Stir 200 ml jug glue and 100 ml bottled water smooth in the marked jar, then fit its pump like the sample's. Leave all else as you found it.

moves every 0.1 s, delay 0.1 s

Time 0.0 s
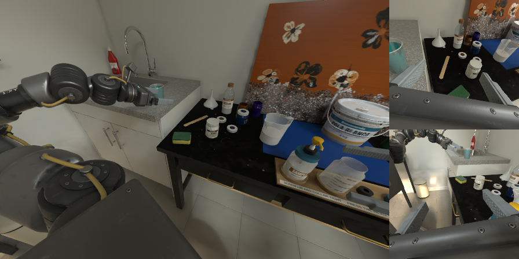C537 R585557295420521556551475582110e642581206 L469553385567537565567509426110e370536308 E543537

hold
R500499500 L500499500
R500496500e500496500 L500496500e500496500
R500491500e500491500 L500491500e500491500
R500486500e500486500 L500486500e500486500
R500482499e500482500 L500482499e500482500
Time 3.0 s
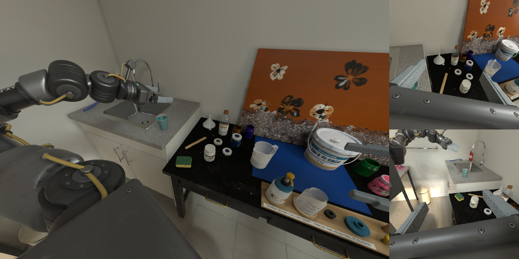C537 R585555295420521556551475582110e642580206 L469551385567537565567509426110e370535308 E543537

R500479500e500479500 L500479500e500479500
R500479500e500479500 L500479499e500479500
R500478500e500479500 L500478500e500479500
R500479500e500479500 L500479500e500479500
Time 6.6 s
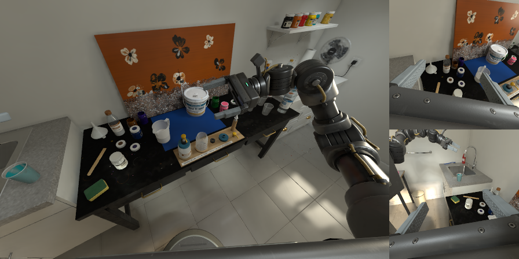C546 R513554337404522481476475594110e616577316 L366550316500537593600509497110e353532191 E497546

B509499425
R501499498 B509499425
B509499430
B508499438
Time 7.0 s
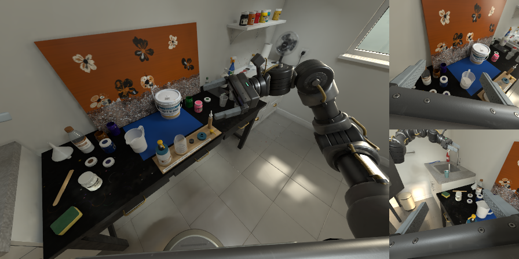C546 R513554337404522481476475594110e616577316 L366549316500537593600509497110e353532191 E497546

B507500449
R499500500 B505500461
B503500476
R498499498 L499499497
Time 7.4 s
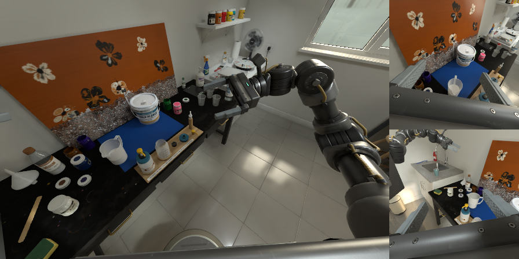C546 R513554337404521481476475594110e616577315 L366549316499537593600509497110e353532191 E497546

R497499498 L498500496
hold
hold
R501500501
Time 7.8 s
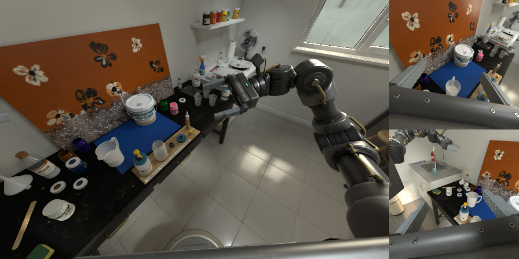C546 R512554337404522481476475594110e615578316 L366549316499537593600509497110e353532191 E497546

L501499501
hold
hold
hold
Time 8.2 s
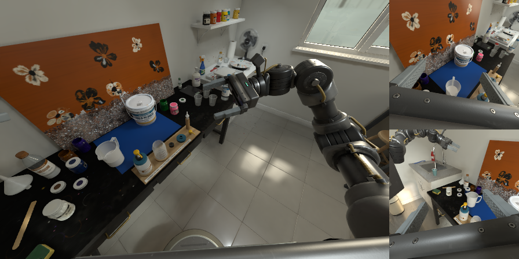C546 R512554337404521481476475594110e615577316 L366549316499537593600509497110e353532191 E497546

hold
L501510507498496491460
L502521515495492481460
L503534524491486470460
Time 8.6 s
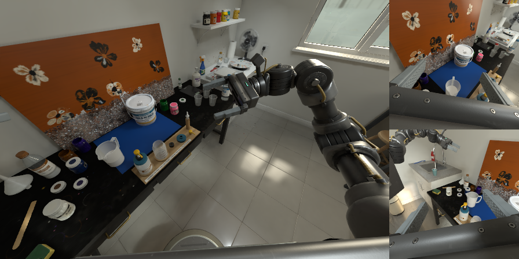C546 R512554337404522481476475594110e615577316 L366550317499537593600505499109e353532192 E497546

L503541529489482464461
L504546532489479461500
L504547532489477460500
L505546531488474461500
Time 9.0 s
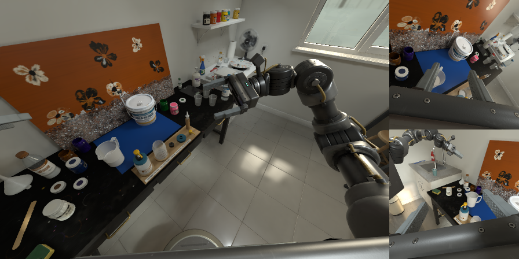C546 R512554337404522481476475594110e615577316 L367564326499548587592467519058e346534209 E497546

L505546530488473462500
L504545530488472464500
L504546531488470465500
L504545531488468467500
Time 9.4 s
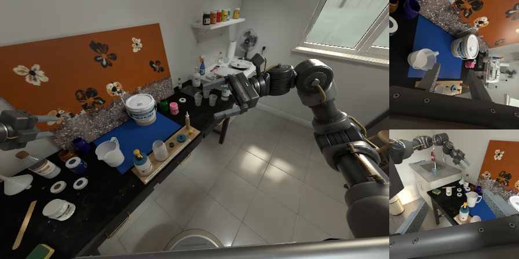C546 R512554337404522481476475594110e615577316 L369585340500564577544431557055e342545231 E497546

L505545531488467468500
L505544530488466470500e512530552
L505545530488465471500e516526551
L504545530488463472500
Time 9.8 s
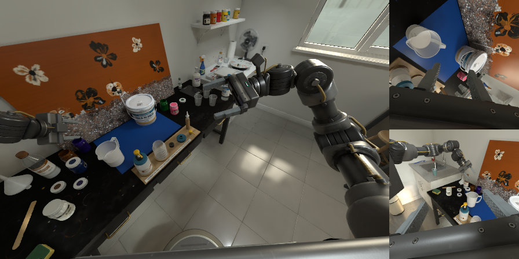C546 R512554337404522481476475594110e616577316 L371603352500576565481436575055e345560253 E497546

L504545530488462474500
L504545531488461475500
L505544531488460477500e527515546
L504544531489459479500e530511547
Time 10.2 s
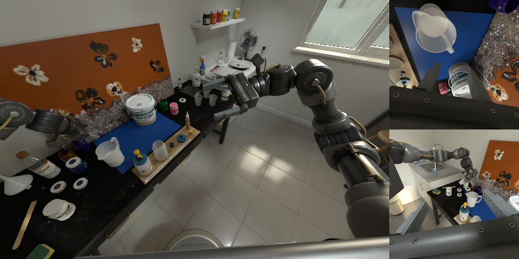C546 R512554337404522481476475594110e616577316 L373619363500585553432461562055e353570273 E497546

L503542530489459482500
L503535524491466486500
L502526518493475490500
L500513509497486495500
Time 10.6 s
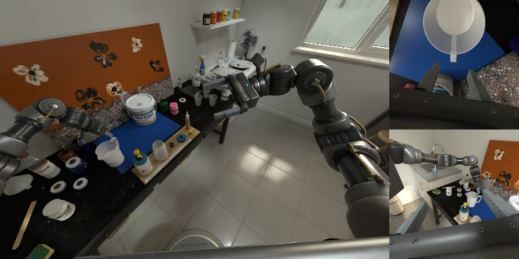C546 R512554337404522481476475594110e615577316 L375639376500593537401495513055e366575291 E497546

hold
hold
hold
L500500500500500500500
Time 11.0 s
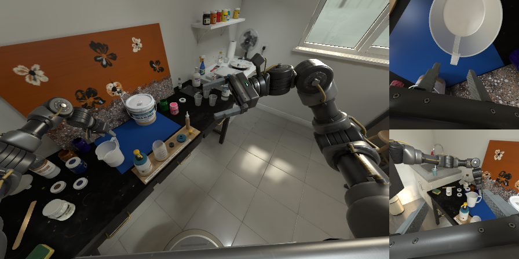C546 R512554337404522481476475594110e615577316 L375642379500594534400500501055e370576295 E497546

hold
hold
L500508502
L500517504500499500500
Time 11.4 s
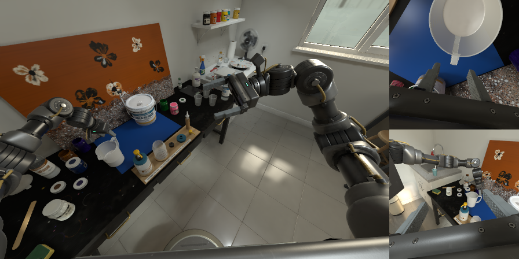C546 R512554337404521481476475594110e615577316 L375642378500594534400500501055e370576295 E497546

L501526506
L501531509500499500500
L500533511
L500531511
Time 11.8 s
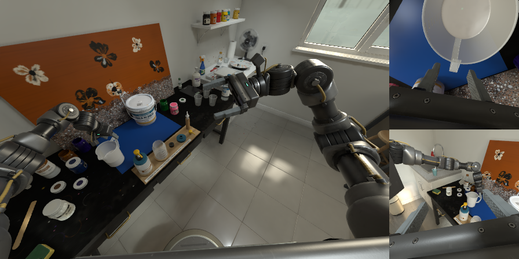C546 R512554337404522481476475594110e615577316 L375651381500594534400500500055e374579297 E497546

L500523509
L500516506
L500509503
L500506502
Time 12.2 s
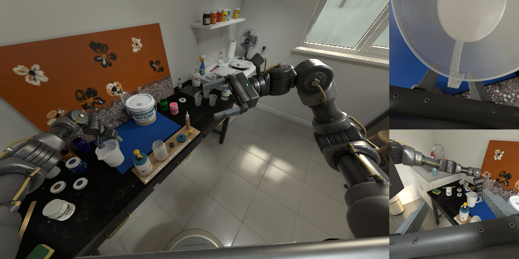C546 R512554337404522481476475594110e615577316 L375661385500594534400500500055e381582302 E497546

hold
hold
hold
L500499500500500500491
hold
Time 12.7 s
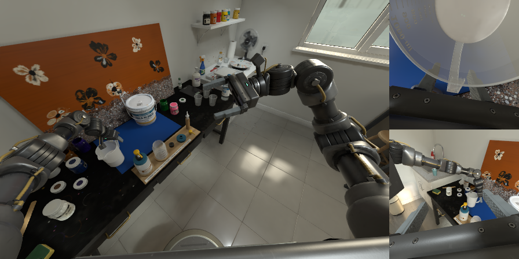C546 R512554337404522481476475594110e615577316 L375663385500594534400500500055e382583303 E497546

hold
hold
L500500500500500500491
hold
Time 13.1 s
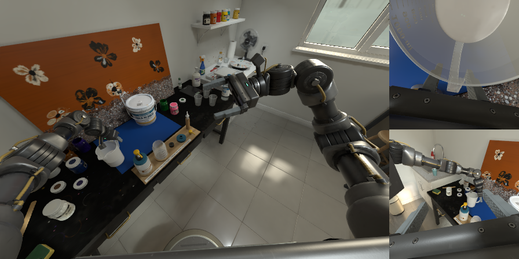C546 R512554337404522481476475594110e615577316 L375663385500594534400500500039e382583303 E497546

L500500500500500500491
hold
L501500500500500500491
hold
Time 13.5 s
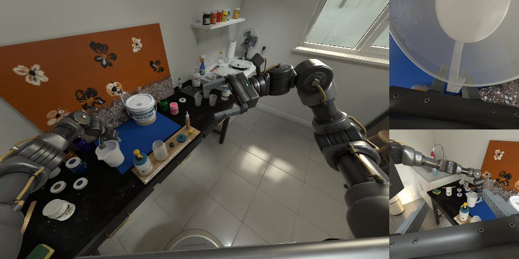C546 R512554337404522481476475594110e615577316 L375663385500594534400500500021e382583303 E497546

L500500499500500500491
hold
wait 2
L500498500500500500493
L500494500
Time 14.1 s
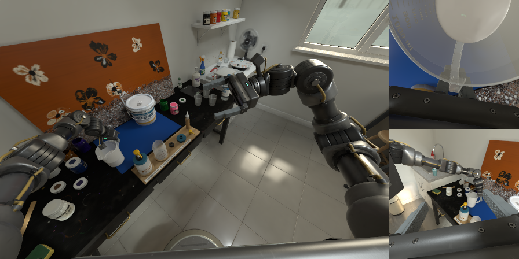C546 R512554337404521481476475594110e615577316 L375663385500594534400500500016e382583303 E497546

L500487500
L500476499
L501472499
L501474499
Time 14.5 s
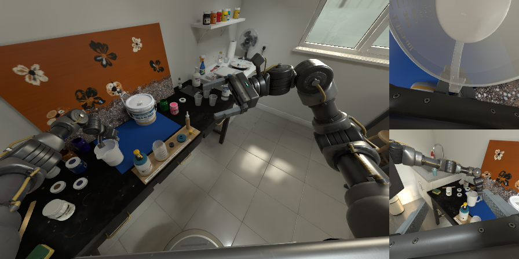C546 R512554337404522481476475594110e616577315 L375659385500594535400500500016e380581301 E497546

L501483498
L500491499
hold
hold
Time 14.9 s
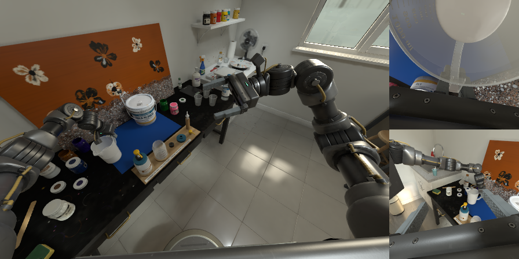C546 R512554337404521481476475594110e615577316 L375652385500594535400500500016e377579301 E497546

hold
hold
L501498499498500500500
R498506500500501500500 L505494501499499500500
R492517503499503501500 L512487506500497500500
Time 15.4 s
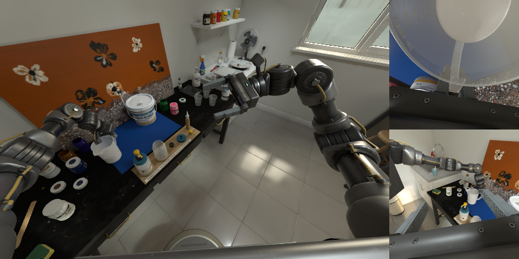C546 R512554337404522481476475594110e616577316 L375652385500594535400500500016e378579301 E497546

R486531505498505502500 L521478512502495500500
R481543507497508503500 L530470519504494500500
R478550509497509503500 L535466522506493501500
R476554510497510503500 L538464523506492501500
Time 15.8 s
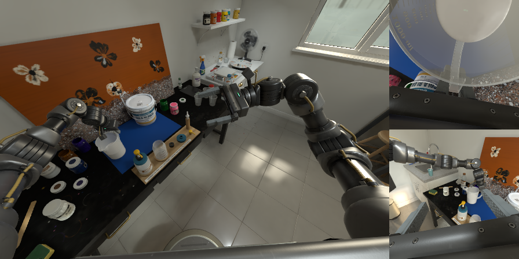C546 R507565339403519487483477596110e614586313 L382645390498592538400500494016e380577303 E497546

R477552510497509504500 L538468524506492501500
R477553509497509504500 L540473525506492501500
R476553509497510504500 L542481526506492501500
R476553509497510504500 L544489527506492501500e532498519
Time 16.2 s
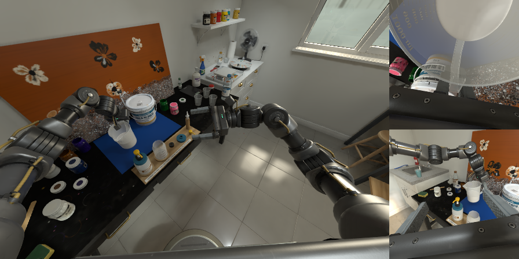C546 R497586343401514499496481598110e608603306 L398632400492588547402500483016e387575309 E497546

R476553509497510504500 L546498528506492501500e535500518
R477552510497509504500 L544506527506492502500e539503517
R477553510497509504500 L543509523507492503500e537507513
R477553510497509504500 L542508517509493503500e529512507
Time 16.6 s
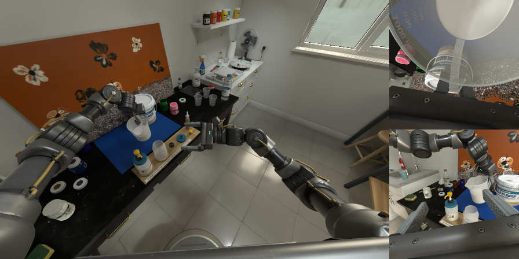C546 R487608347401508511510485598110e599618297 L415631412484582554404500472016e401576316 E497546

R477552509497510504500 L535501506513495504500e510516498
R476552509497510505500 L524493490516497506500e487519488
R476552509497509505500 L513488480515499506500e474513485
R475553509497509505500 L508489479512500505500
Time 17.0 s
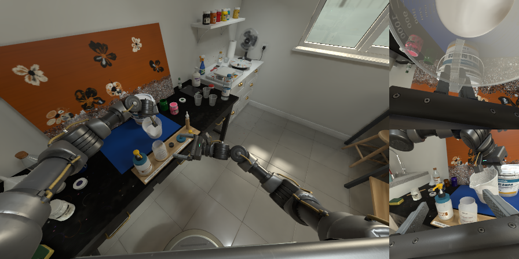C546 R478629351403503523523491597110e587628288 L429632415474570567407500464016e405582316 E497546

R476552509497509505500e466510492 L504492487508500503500
R477553510497509505500e467504499
R481546510497508504500e469500505 L501498499
R484537507498506503500e470498505
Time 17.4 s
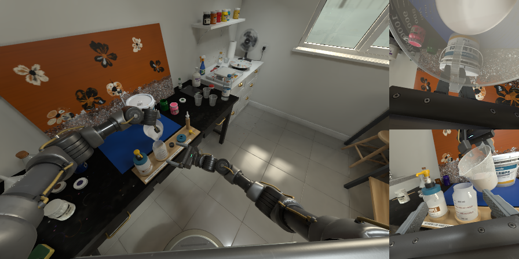C546 R468651355406497535535497594110e574633285 L431629410471559575407500464016e399584312 E497546

R490523504499504502500e478498503
R496510502e490499501
R500502500e498500500
Re501500500 L501499499500500500500
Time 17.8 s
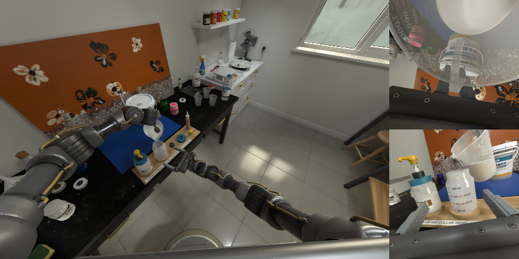C546 R464662357409495540540500592110e565632286 L432629410471559575407500464016e400584312 E497546

hold
hold
hold
hold
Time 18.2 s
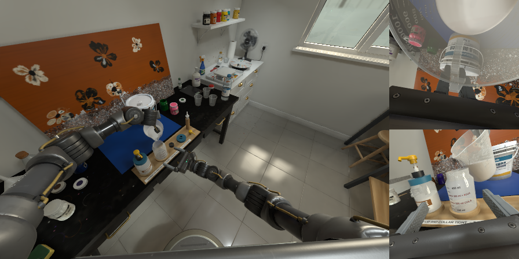C546 R464662357409495540540500592110e565632286 L431630410471559575407500464016e399584312 E497546

hold
L501498498
R500499499
hold
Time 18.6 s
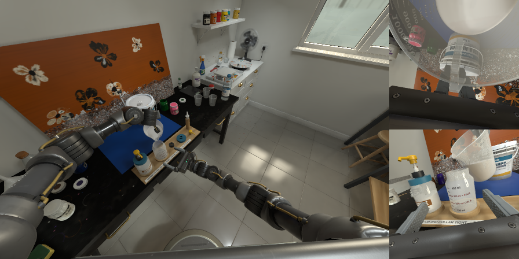C546 R464662357409495540540500592110e565632286 L432629410471559575407500464016e399584312 E497546

hold
hold
L502493497504500501500
L503487495510500503500
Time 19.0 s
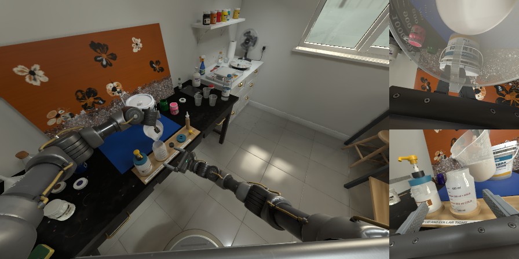C546 R464662357409495540540500592110e565632286 L432629409471559576407500464016e399585312 E497546

L505480491514501505500
L505478488516501507500
L506477486516500507500
L505480486514500506500
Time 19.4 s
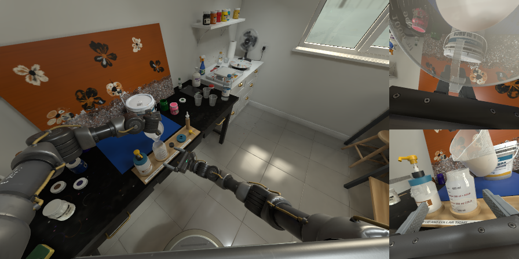C546 R464662357409495540540500592110e565632286 L433622406467539586406500465016e394579312 E497546

L505483489511500504500
L503488491508500503500
L501492494505499501500
L501495496503500501500
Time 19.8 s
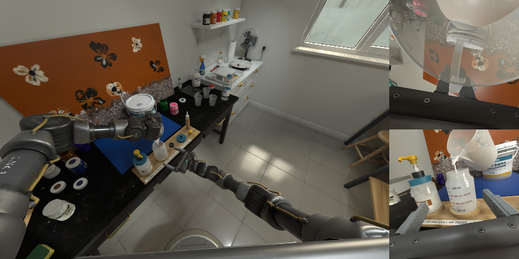C546 R464662357409495540540500592110e565632286 L435616402466524591406500465016e394568315 E497546

L501497498502500501500
L501497499
L501498499
L501498498501500500500
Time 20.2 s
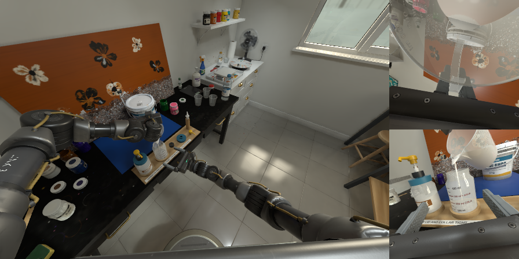C546 R464662357409495540540500592110e565632286 L435615401465522591407500464016e396565316 E497546

hold
hold
L500497499
L500497499501500501500
